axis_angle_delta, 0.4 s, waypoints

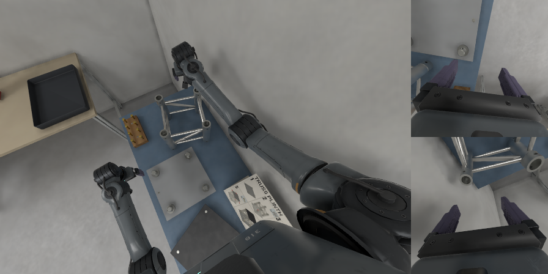R 745 -222 1144, 38 -15 -91, 31 95 -3, 94. L 457 269 942, 0 0 -100, 0 100 0, 94. Base. Camera 209 -27 1723, 32 -18 -93, -49 -87 0

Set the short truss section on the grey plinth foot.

right position: 0.0 0.0 -9.5
left position: 0.0 0.0 -9.4
